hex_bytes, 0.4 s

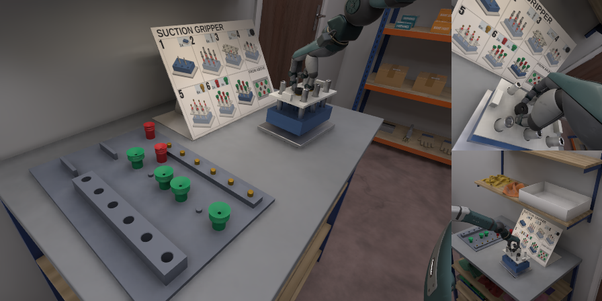R 214 229 691, 0 100 0, -48 0 88, 12, tips 13 27 124, 18 64 125, 6 45 70. Base. Camera 365, 3 54 84, 100 -5 0

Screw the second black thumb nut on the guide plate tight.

800800800800800800DFC76E82580588C7DD80E800800800800800800
